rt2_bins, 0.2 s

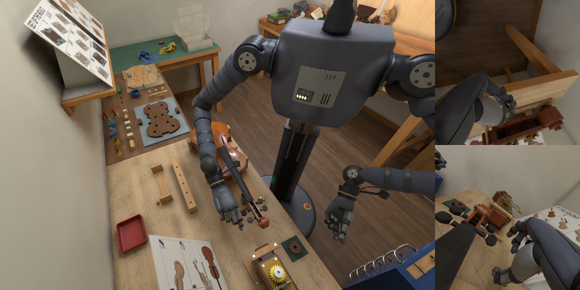R 449 -127 870, 30 36 -88, 57 68 47, 48, tips 19 9 122, 18 90 125, 5 54 106, -10 40 66, -22 39 59. L 360 219 877, 100 -4 0, 0 0 100, 0, tips 15 -42 124, 23 -50 126, 6 -50 125, -10 -42 60, -22 -40 55. Base. Camera 735 -12 1610, -59 -34 -73, -44 90 -6

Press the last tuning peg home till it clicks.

0 128 128 128 128 128 128 0 127 123 127 128 128 128 129 142 130 128 128 128 128 128 128 128 128 128 128 128 128 255 128 128 128 128 128 128 128 128 128 128 128 128 128 128 128 128 128 128
